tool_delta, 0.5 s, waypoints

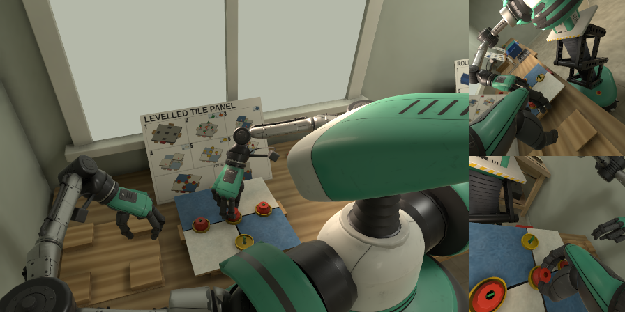R -6 711 683, 1 100 1, -42 1 -91, 24, tips 14 27 124, 24 64 125, 6 67 126, -10 40 61, -21 40 55. L -231 644 541, -1 100 1, -99 -1 -12, 42, tips 15 -18 124, 24 -75 126, 6 -75 125, -10 -40 66, -21 -39 60. Base. Camera 798, 0 60 80, 100 0 0

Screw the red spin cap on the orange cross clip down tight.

R499498501499500601485t503518495i499492497m500488496r500500496l500500498 L499500500500500500499t499500500i500500500m500500500r500499499l500500500 B500500500
